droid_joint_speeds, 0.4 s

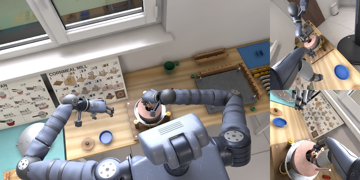R joints 54 30 -72 121 38 -76 41, 440 6 170, 0 0 -100, 75 66 0, 19, tips 15 30 125, 24 63 125, 6 63 126, -10 42 59, -22 41 53. L joints 70 73 -78 111 114 -65 -61, 422 260 212, 0 0 -100, 0 100 0, 70, tips 15 -4 125, 23 -90 126, 7 -89 126, -10 -40 66, -21 -39 60. Torso joints 748. Base. Camera -73 90 1307, 48 -2 -88, -21 -97 -9

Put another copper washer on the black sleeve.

[0.11, -0.01, 0.09, 0.08, 0.15, -0.14, 0.01, 0.70, 0.000, -0.016, 0.001, 0.001, 0.018, 0.000, 0.000, 0.018, 0.001, 0.000, 0.002, -0.001, 0.001, 0.001, -0.002, 0.00, 0.00, 0.00, 0.00, 0.00, 0.00, 0.00, 0.27, 0.000, 0.000, 0.000, 0.000, 0.000, 0.000, 0.000, 0.000, 0.000, 0.000, 0.000, 0.000, 0.000, 0.000, 0.000, 0.000, 0.000, 0.000, 0.000]
